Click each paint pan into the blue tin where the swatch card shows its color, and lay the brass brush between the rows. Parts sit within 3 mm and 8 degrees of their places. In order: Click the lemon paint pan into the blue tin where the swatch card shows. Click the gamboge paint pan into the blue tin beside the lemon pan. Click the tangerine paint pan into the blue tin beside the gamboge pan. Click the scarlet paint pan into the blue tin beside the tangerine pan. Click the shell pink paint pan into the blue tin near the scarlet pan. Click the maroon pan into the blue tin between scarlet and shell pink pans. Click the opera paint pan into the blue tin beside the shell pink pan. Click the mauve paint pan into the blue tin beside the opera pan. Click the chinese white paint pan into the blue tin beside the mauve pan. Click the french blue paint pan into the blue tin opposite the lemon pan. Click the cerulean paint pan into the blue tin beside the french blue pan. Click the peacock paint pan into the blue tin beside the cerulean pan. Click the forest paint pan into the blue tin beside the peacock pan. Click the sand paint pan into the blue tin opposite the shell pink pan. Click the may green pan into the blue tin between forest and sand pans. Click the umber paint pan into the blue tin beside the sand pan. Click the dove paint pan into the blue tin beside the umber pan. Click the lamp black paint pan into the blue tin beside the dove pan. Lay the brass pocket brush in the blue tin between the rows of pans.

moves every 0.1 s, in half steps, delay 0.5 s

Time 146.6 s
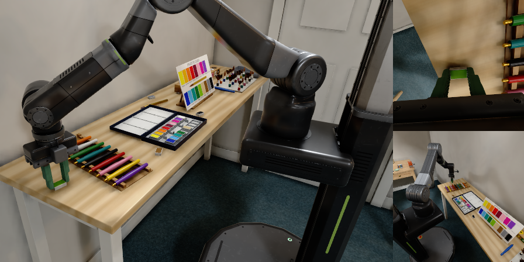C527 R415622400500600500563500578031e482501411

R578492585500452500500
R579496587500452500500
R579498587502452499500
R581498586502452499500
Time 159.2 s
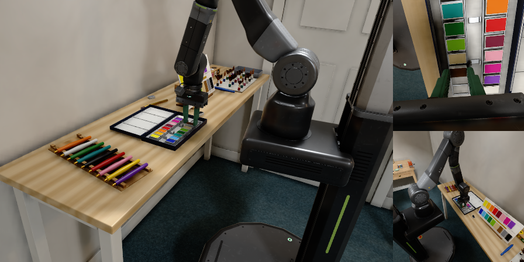C527 R499619498500600500410500544031e504470478

hold
R502516499
R502508499
R502500499
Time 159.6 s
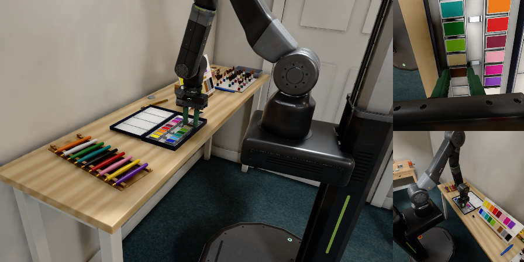C527 R499621498500600500410500544031e502472479

R502494499
R502492499
hold
hold
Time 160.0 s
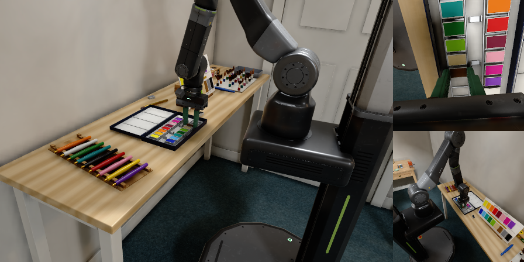C527 R499621498500600500410500544031e502472479

hold
R502494499501500502510
hold
hold
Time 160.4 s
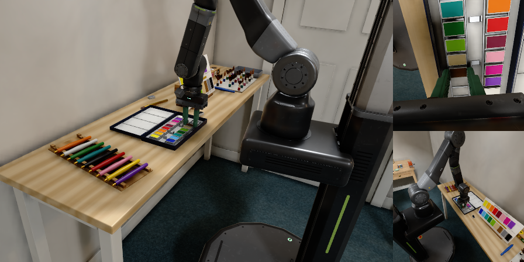C527 R499621498500600500410501544031e503471479

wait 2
R501498497
R499490498500504500500
R500472500500508500500
R492448507501520502500
R479426519498540501500
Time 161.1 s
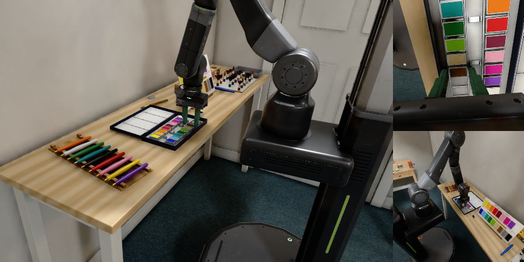C527 R500620498500600500410500544041e503471479

R459424536498554501500
R441442552498558501500
R425468563500558500500
R419486569500558500500
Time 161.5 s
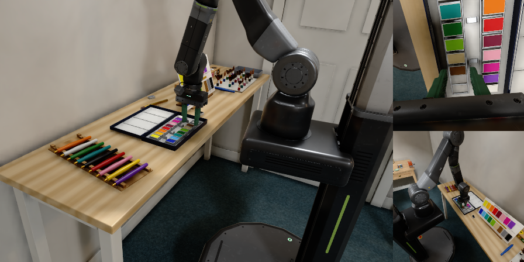C527 R499617498500600500411500546041e506468477

R421494570501556502500
R425498575501556502500
R433500581501558502500
R439500588499558503500
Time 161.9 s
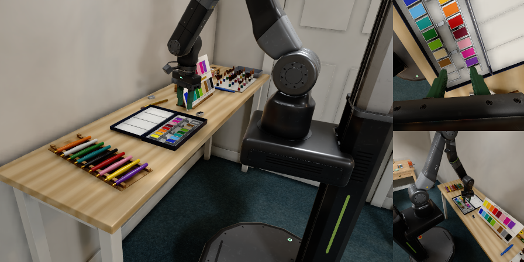C527 R491603505499600499433500574041e516460475

R449498593501558502500
R461498598501558502500
R469500602501558504500
R475504604501558504500
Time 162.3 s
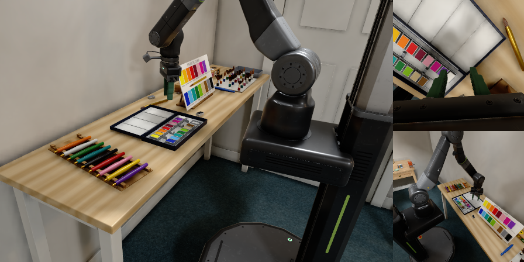C527 R474601520498600499469500595041e511466482

R477516601503556501500
R475530596503556501500
R476544579503554501500
R478554557503548501500
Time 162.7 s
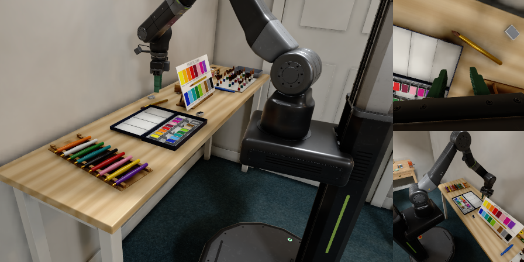C527 R462601540497600500512501599041e506475492

R481550533502536501500
R488536516501524502500
R495518506501512502500
R500506500
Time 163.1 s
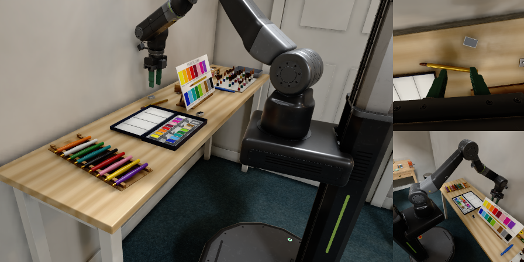C527 R457605562497600502552500585041e503487504

R501500497
hold
hold
hold
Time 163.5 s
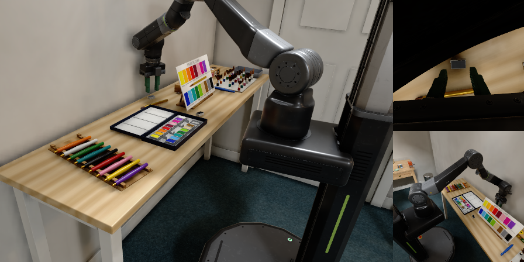C527 R453615571497600503574500567041e498499510

hold
R499496498
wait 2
R501498497500502500500
hold
R501500497
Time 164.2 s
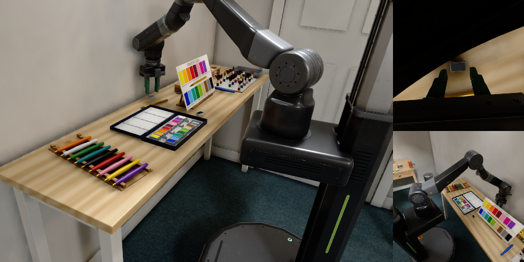C527 R452616572496600503575500566041e498500511

R501508497
R501516497502500499500
R501520497
R501520497
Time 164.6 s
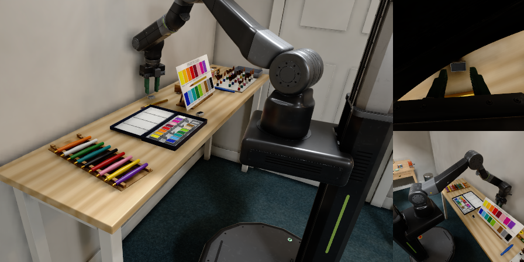C527 R452616572497600503575500566041e498500511

R501516497
R501508497
R501502497
hold
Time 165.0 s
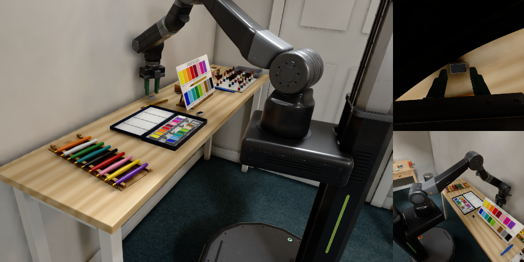C527 R452619572497600504575500566041e498501511

hold
R500498500500500500460
hold
hold
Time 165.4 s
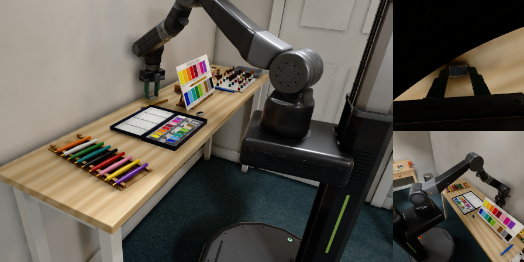C527 R452622571497600504575500566041e497504512

R501496497
hold
hold
hold
hold
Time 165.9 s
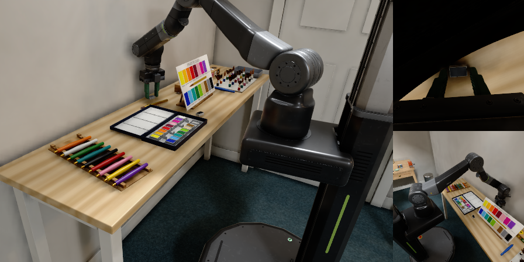C527 R452622572497600504575500566041e497504512

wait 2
R503480495500502500500
R503462489500506500500
R505444461500518500500
R506442431500528500500
R507452408500534500500
R508470397500534500500
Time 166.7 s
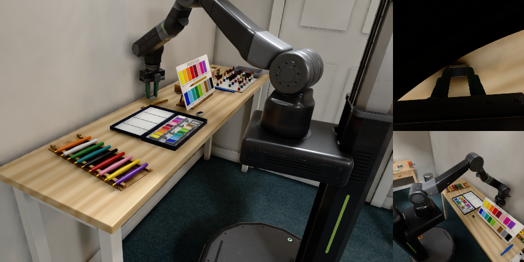C527 R452622572497600504575500566031e497504512

R505486394500534500500
R506494391500534500500
R515498393498536501500
R527498398498536501500
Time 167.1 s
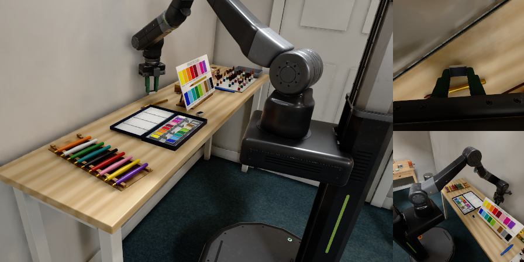C527 R453612564497600504583500556031e499493506

R546498404500534500500
R561498412500534500500
R575498425498534501500
R586498438498534501500
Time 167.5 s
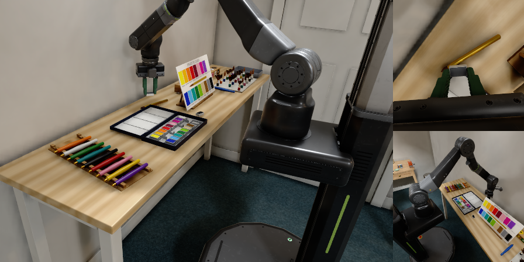C527 R454608542498600505594500533031e499482493

R595500448500534500500
R599500455499536498500
R600504459499536498500
R597512462500534500500
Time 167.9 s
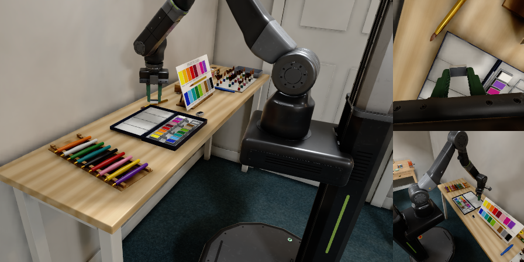C527 R461608524499600506599500511031e502473482

R582522466500530500500
R563528474500524500500
R539530484500516500500
R517524493500510500500
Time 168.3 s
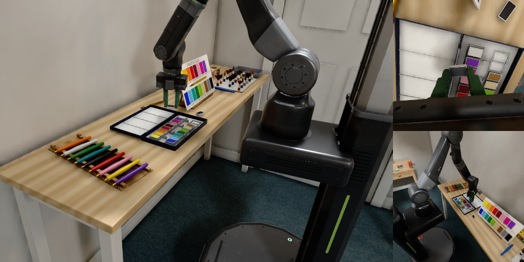C527 R482608510501600505598500482031e508466477

R503514497500506500500
hold
hold
hold
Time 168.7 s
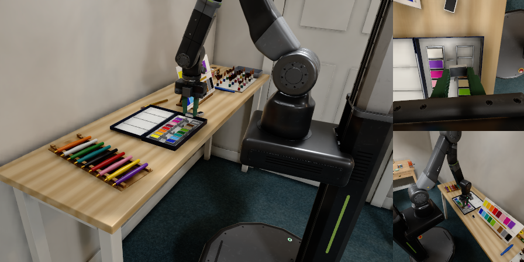C527 R500612503502600505592500461031e510465477

hold
hold
R501500502
hold
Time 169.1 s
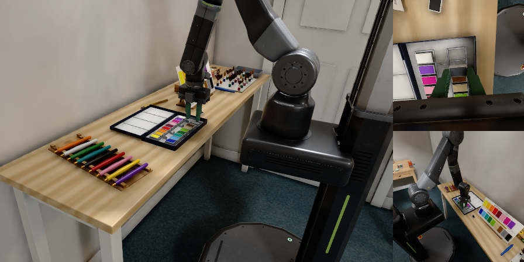C527 R502616502502600505590500456031e507468479

hold
R502498499
hold
R502500499
R502508499
R501516497
R501518497
R502518499
R502518499
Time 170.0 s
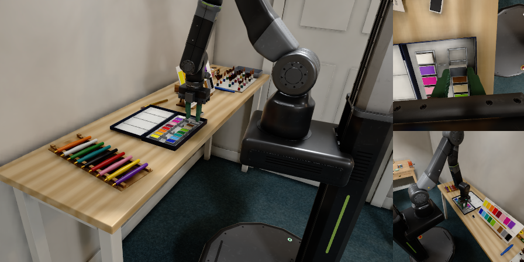C527 R502616502502600505590500456031e507468479

R502520499
R501522497
R502526499
R502526499
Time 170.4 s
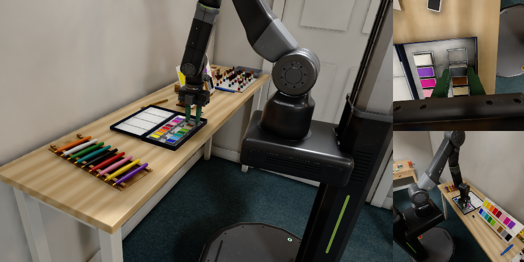C527 R502619502502600505590500456031e504470480

R502524499
R502516499
R502506499
R502498499
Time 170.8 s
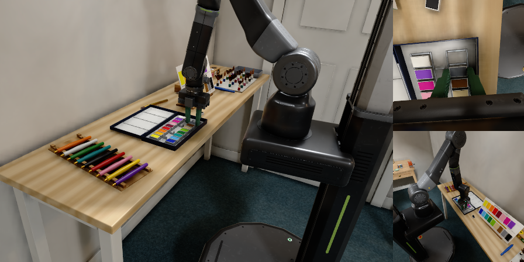C527 R502621502502600505590501456031e502472481

R502492499
R502490499
hold
hold
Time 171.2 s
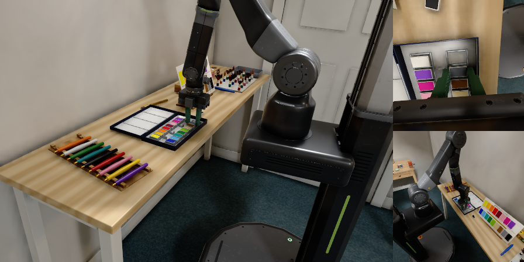C527 R502621502502600505590501456031e502473481

hold
R501494498501500502510
hold
hold
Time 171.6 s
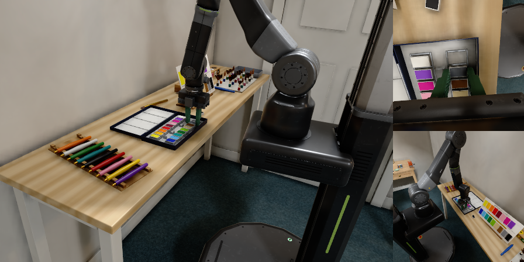C527 R502621502503600504590500456031e503472481

R500496500
hold
hold
R502492499500496500500
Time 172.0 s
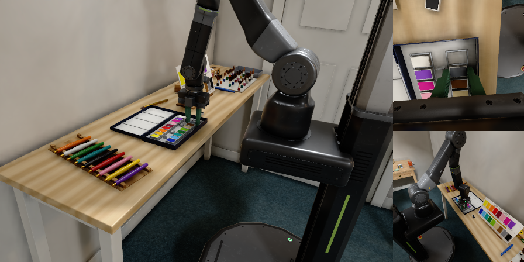C527 R502620502503600505590499456031e503472481

R503476501500490500500
R504464511498474501500
R509460529498454501500
R512468546498442501500
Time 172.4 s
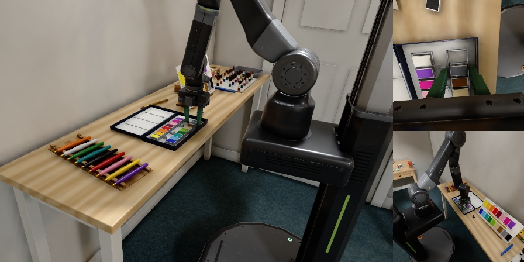C527 R502620502502600505590500456041e504471481

R515480556498436501500
R517490562498436501500
R518496564497436499500
R517500562497434499500
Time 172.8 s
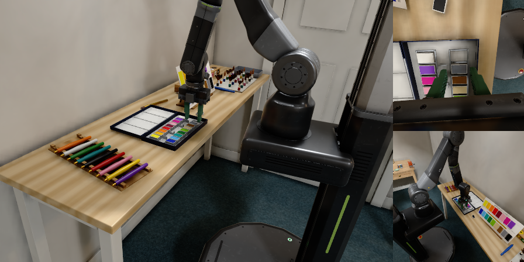C527 R502616503502600504593500465041e508468480

R517504562497434499500
R517510555497438499500
R514518546499446498500
R509522531500458500500
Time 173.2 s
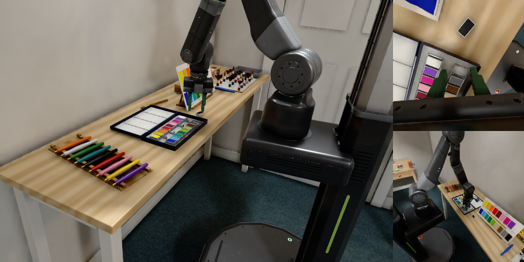C527 R505611515499600503600500508041e516464486

R504518513500472500500
R503512503500484500500
hold
R501500497502498499500
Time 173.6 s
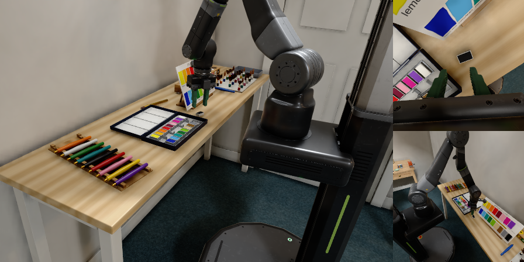C527 R508612528499600500585500553041e519467496

hold
hold
hold
R499506498
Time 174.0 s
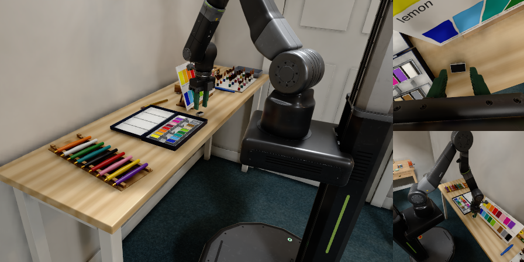C527 R509616532500600499571501571041e518471501

R497514499
R499520498
R501520497
R501516497
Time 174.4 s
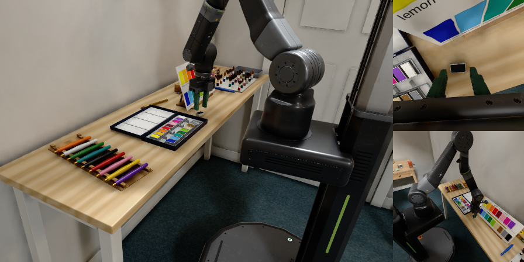C527 R509616532500600500570500571041e518471501

R499510498
hold
hold
R503498497500500500460
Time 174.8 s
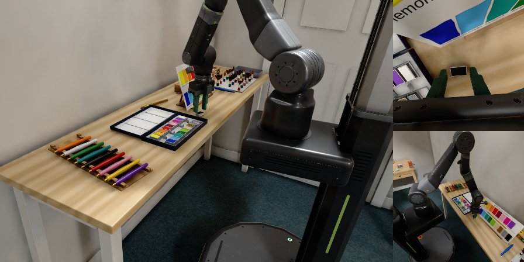C527 R509620532500600500570500571041e516473502

hold
R502498499
hold
hold
hold
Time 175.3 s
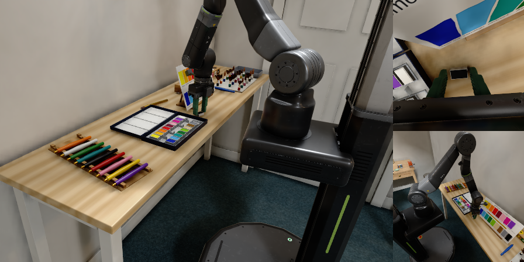C527 R509622532500600500570500571041e515475503

hold
hold
hold
hold
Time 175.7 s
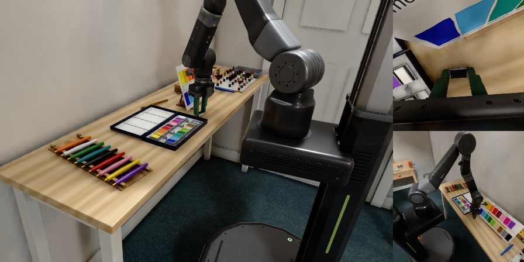C527 R509622532500600500570500571034e515475503

R501498496
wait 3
R501482497500506500500
R501466496500514500500
R500458485500534500500
R498462473500554500500
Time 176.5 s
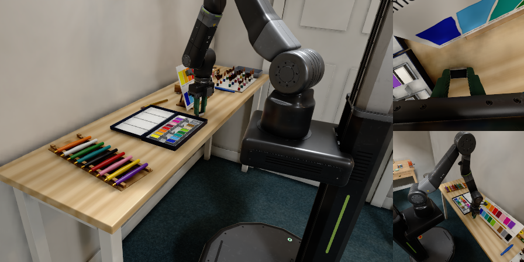C527 R509622532500600500570500571031e515475503

R494470460500562500500
R492482452500564500500
R490490449500564500500
R492496446500564500500
R492500446501566502500
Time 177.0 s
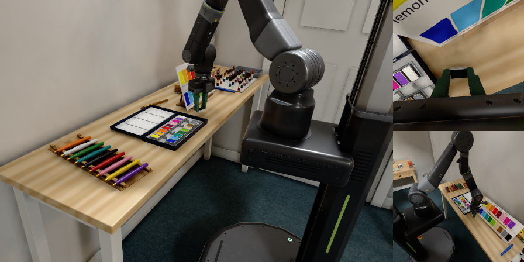C527 R509616531500600500579500562031e518471500

R490506449501564502500
R493512456498558501500
R496516466498550501500
R500516479500538500500
